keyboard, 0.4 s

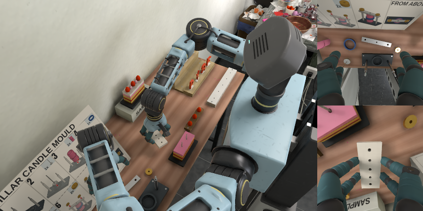R -41 898 570, 0 100 0, -83 0 -56, 37, tips 19 -27 130, 19 26 130, -19 27 131, -19 -26 131. L -180 770 339, 0 100 0, 52 0 86, 112, tips 19 66 131, 19 -66 131, -19 -66 131, -19 66 131. Base. Camera 974, -3 78 63, 100 3 0

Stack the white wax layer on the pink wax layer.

R> d36 r30 s10 e17 x15
